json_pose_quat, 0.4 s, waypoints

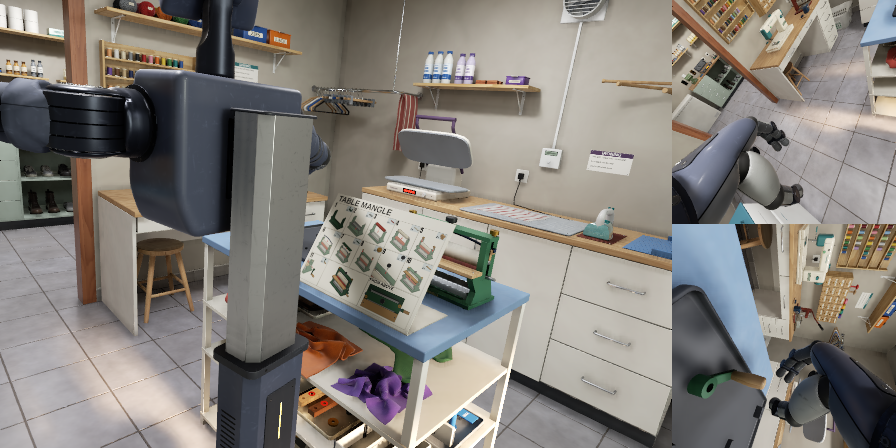R 519 -738 93, -24 -78 -57, 95 -31 3, 29, tips 15 25 124, 23 69 125, 6 69 125, -10 40 66, -21 39 59. L 680 234 340, 0 0 -100, -71 71 0, 56, tips 15 -11 124, 23 -83 125, 7 -83 125, -10 -40 66, -21 -39 60. Base. Camera -629 544 499, 55 -80 -24, -81 -58 10
{"right": {"position": [0.519, -0.738, 0.093], "rotation": [0.282, 0.722, 0.515, -0.365], "gripper": 0.029, "thumb": [0.015, 0.025, 0.124], "index": [0.023, 0.069, 0.125], "middle": [0.006, 0.069, 0.125], "ring": [-0.010, 0.040, 0.066], "little": [-0.021, 0.039, 0.059]}, "left": {"position": [0.680, 0.234, 0.340], "rotation": [0.000, 0.383, -0.924, 0.000], "gripper": 0.056, "thumb": [0.015, -0.011, 0.124], "index": [0.023, -0.083, 0.125], "middle": [0.007, -0.083, 0.125], "ring": [-0.010, -0.040, 0.066], "little": [-0.021, -0.039, 0.060]}, "base": [0.000, 0.000, 0.000]}

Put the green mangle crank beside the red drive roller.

{"right": {"position": [0.519, -0.735, 0.051], "gripper": 0.032, "thumb": [0.015, 0.024, 0.125], "index": [0.024, 0.070, 0.125], "middle": [0.006, 0.070, 0.125], "ring": [-0.011, 0.040, 0.066], "little": [-0.021, 0.039, 0.060]}, "left": {"index": [0.023, -0.082, 0.125], "middle": [0.007, -0.082, 0.125]}}
